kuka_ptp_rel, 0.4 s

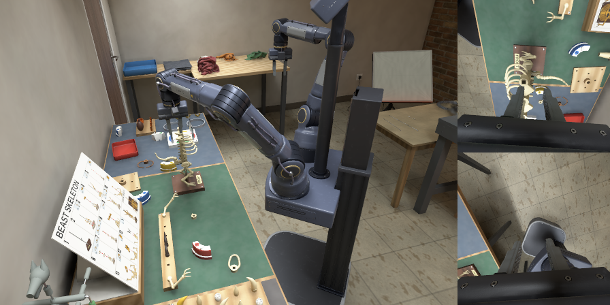R joints 45 -16 25 92 -12 96 41, 281 -369 394, 0 -1 -100, -89 -45 0, 40. L joints 29 26 50 76 -34 84 147, 512 242 312, 11 -13 -98, 78 62 1, 31. Torso joints 486. Base. Camera -184 1118 849, 40 -76 -51, -90 -44 -5

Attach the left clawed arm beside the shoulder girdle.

R: PTP_REL {A1 0.00, A2 -0.06, A3 -0.06, A4 0.07, A5 0.03, A6 -0.04, A7 -0.06}
L: PTP_REL {A1 7.21, A2 0.78, A3 -4.15, A4 6.18, A5 -4.58, A6 -4.83, A7 -9.95}
L: GRIP(26.9)
